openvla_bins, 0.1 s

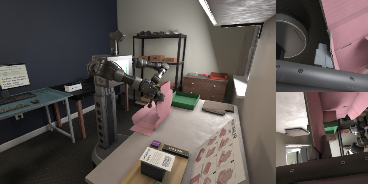R 177 67 1079, 45 34 82, -86 -9 51, 3. L 145 139 1477, 2 100 -6, 41 -6 -91, 0. Base. Camera 1374, 0 -95 -31

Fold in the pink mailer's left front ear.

128 128 128 128 128 128 0 128 128 128 128 128 128 0 128 128 128
